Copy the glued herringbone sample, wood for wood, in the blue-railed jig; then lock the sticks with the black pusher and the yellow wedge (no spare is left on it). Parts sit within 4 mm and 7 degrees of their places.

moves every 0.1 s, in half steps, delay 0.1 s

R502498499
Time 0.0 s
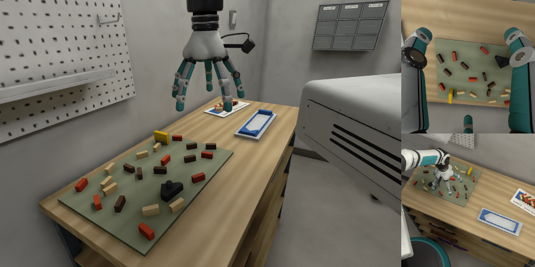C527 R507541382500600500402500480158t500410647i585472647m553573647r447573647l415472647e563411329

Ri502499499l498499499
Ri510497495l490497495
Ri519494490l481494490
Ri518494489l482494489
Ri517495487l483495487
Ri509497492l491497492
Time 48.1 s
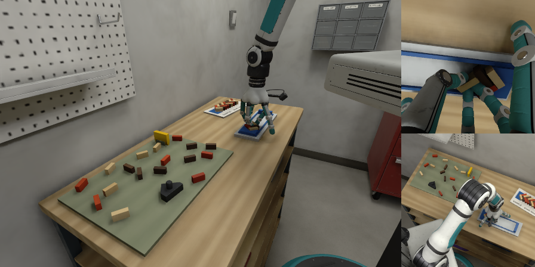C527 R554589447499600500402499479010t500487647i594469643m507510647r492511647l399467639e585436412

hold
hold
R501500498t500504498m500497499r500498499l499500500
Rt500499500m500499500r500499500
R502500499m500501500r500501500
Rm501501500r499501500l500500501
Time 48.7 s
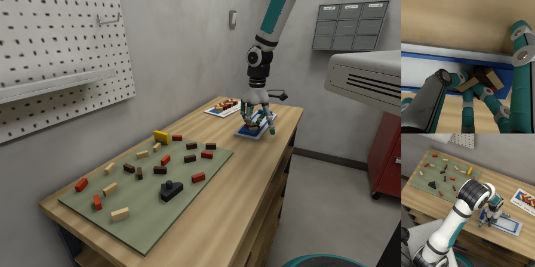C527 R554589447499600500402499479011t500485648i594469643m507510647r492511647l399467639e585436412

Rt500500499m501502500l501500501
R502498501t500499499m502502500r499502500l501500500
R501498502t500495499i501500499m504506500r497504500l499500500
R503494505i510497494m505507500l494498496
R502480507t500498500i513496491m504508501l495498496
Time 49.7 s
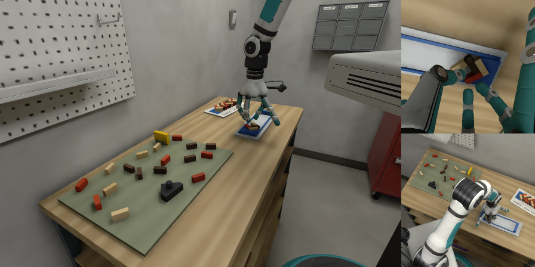C527 R549580442499600500407499464023t500481647i611464631m512517647r489516647l394466635e586430406

R432488399500438500500i502500499l496499497
R434494399500436500500i501500499l496499497
R434498399500438500500l496498496
R434498399498438499500i501500499
R432498399498436501500i504499496l497499497
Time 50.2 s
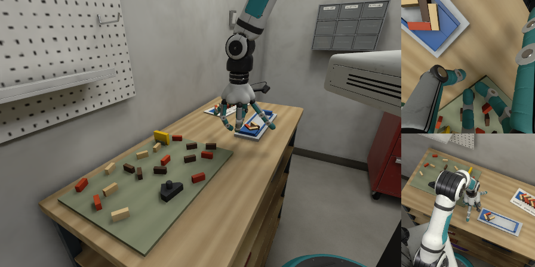C527 R530578415500600501442501418023t500481647i610465632m511516646r489516647l390464631e577428391

R432498399499438502500i504498496
R434498399499438502500
R434498399498438499500i502499498
R434502399498438499500i501500499
R434506401499438502500
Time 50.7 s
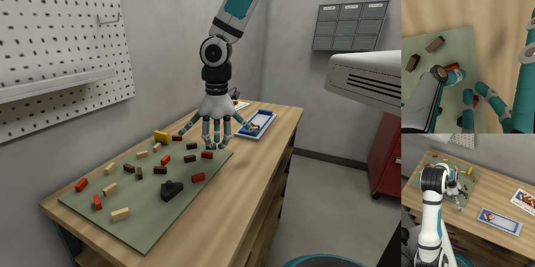C527 R512578387501600500498500400023t500481647i613463629m511516646r489516647l389464631e568431376

R440510409499444502500
R447516421499452502500
R463524444498464501500
R478526465498478501500
R492516485499490502500
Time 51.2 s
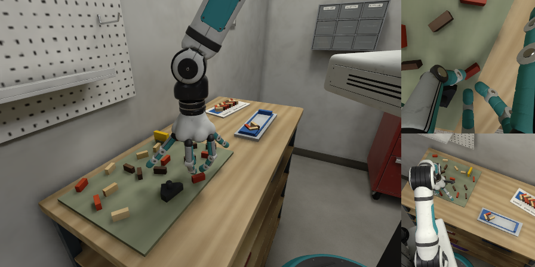C527 R498583367500600500542500409023t500481647i611464631m511516646r488516647l389464631e560438364

R499504496
hold
hold
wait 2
R501500502
hold
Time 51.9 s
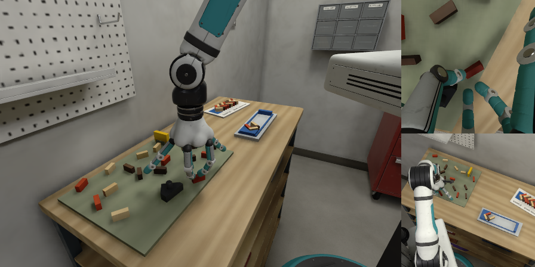C527 R497585366500600500544500410023t500481647i611464631m511516646r489516647l389464631e558440362

hold
hold
R513516506500502500500t500504500m498497500r502497500l498499498
R522534510500504500500t500506500m497496500r503496500
R519530507t500506500m497496500r503496500
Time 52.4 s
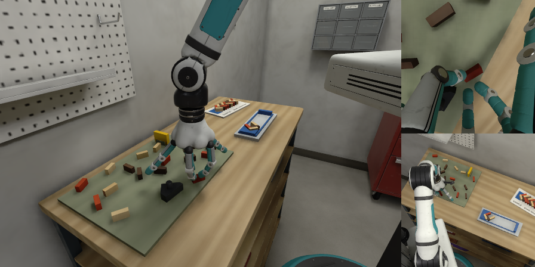C527 R498588367500600500543500410019t500483647i611464631m511514647r489515647l388464630e558441363

R508512502t500506500m497496500r503495500
R504504501m497496500r504495500
Rt500503497i501500499m499498498r502498498
Rt500507495i499500501m498496497r503496496l503501503
R502498501i496501504r502496496l506502505
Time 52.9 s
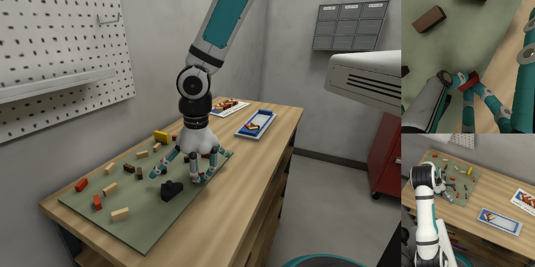C527 R500591368500600500542500409011t500487647i611464631m508512647r493511647l387463629e556443364

R502490501i494502505m498495498r502495497l508502507
R502480499i494502505l506502505
R502470499i495502504l506502505
R505462503i496501503
R517452521
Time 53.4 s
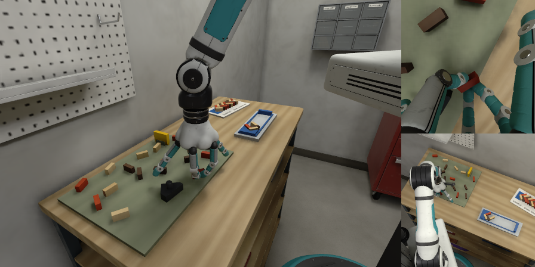C527 R500586368500600500542500409010t500487647i604467637m507511647r493511646l396466637e558441364

R534446544500502500500i497501502r501495498
R553458572500506500500
R568472593500506500500
R574486603501506498500i498501501m499495497
R576492603501508498500
